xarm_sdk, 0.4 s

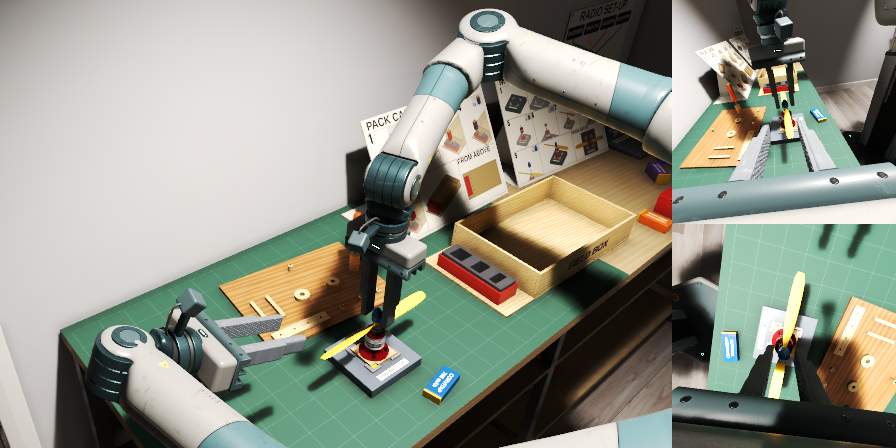R 543 -118 118, 0 0 -100, 90 -43 0, 34. L 646 49 184, -47 -80 -37, -86 51 0, 45. Base. Camera 392 681 835, 23 -80 -56, -95 -31 5
right.set_servo_cartesian([542.8, -117.6, 118.1, -179.9, 0.0, 64.8])
right.set_gripper_position(224)
left.set_servo_cartesian([646.2, 49.3, 183.7, 179.7, -68.3, -120.4])
left.set_gripper_position(296)
base.move(0.0, 0.0, 0.0)

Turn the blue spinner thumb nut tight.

right.set_servo_cartesian([542.5, -117.8, 118.1, -179.9, 0.0, 126.8])
left.set_servo_cartesian([646.1, 49.1, 183.5, 179.6, -68.2, -120.3])
